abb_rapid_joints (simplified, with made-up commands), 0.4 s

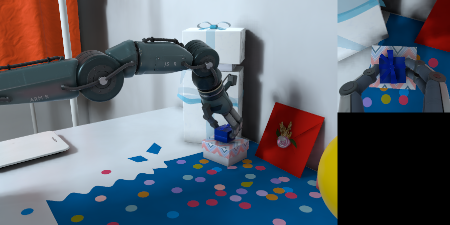R joints -19 25 77 19 13 59 62, 762 37 80, 45 15 -88, 31 -95 0, 35, tips 0 -27 123, 10 22 123, -10 22 123. Torso joints 590. Camera 201 -658 424, 47 82 -32, 86 -50 -3
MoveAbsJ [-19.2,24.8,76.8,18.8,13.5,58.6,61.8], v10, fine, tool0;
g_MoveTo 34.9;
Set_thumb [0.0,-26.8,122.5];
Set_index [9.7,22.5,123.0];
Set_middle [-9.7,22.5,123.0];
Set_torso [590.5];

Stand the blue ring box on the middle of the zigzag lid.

MoveAbsJ [-18.1,23.4,77.2,18.7,13.4,58.2,62.0], v20, fine, tool0;
g_MoveTo 20.2;
Set_thumb [0.0,-20.0,121.0];
Set_index [9.7,17.6,121.7];
Set_middle [-9.7,17.6,121.7];
